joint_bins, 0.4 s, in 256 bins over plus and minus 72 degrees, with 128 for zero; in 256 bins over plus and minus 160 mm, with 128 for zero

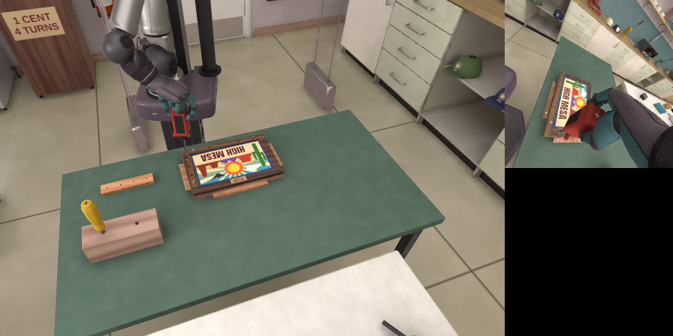R joints 30 -6 26 120 42 71 -107, 339 100 1066, 0 0 -100, 8 100 0, 35, tips 14 21 124, 24 71 125, 7 71 126, -10 43 56, -22 42 51. Torso joints 657. Base. Camera 1136 291 1675, -69 1 -73, 2 100 0

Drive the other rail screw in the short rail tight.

128 128 128 128 128 128 128 54 128 128 128 128 128 128 128 127 128 128 128 128 128 128 128 128 128 128 128
